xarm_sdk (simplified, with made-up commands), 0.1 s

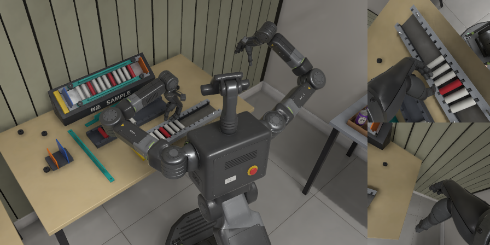R 473 -368 267, 0 0 -100, 100 0 0, 96, tips 15 -12 123, 21 106 124, 4 106 125, -13 107 122, -28 104 102. L 419 65 75, -10 48 -87, -19 85 49, 25, tips 15 -27 124, 24 -67 125, 7 -67 125, -10 -41 61, -22 -40 56. Base. Camera -657 584 1260, 61 -34 -71, -46 -89 3
right.set_servo_cartesian([473.4, -367.7, 267.2, -179.8, -0.2, 90.0])
right.set_gripper_position(850)
right.move_thumb(15.0, -12.0, 123.1)
right.move_index(21.1, 105.6, 124.2)
right.move_middle(4.0, 106.3, 125.3)
right.move_ring(-12.5, 106.7, 121.6)
right.move_little(-28.1, 104.4, 102.2)
left.set_servo_cartesian([419.3, 65.4, 75.0, 150.6, 0.2, -167.7])
left.set_gripper_position(220)
left.move_thumb(14.9, -26.8, 124.3)
left.move_index(23.7, -66.6, 125.5)
left.move_middle(6.8, -66.6, 124.9)
left.move_ring(-10.3, -41.1, 60.7)
left.move_little(-21.9, -39.6, 55.6)
base.move(0.0, 0.0, 0.0)

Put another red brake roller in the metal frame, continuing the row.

right.set_servo_cartesian([473.6, -367.1, 267.3, -179.8, -0.1, 90.0])
right.move_thumb(14.9, -12.0, 123.1)
left.set_servo_cartesian([436.3, 123.7, 75.0, 158.4, 0.1, -167.7])
left.set_gripper_position(217)
left.move_thumb(15.1, -26.8, 124.3)
left.move_index(23.6, -66.9, 125.5)
left.move_middle(6.7, -67.1, 125.2)
left.move_ring(-10.3, -39.1, 64.7)
left.move_little(-20.9, -38.6, 59.6)
base.move(-0.1, 0.1, 0.0)
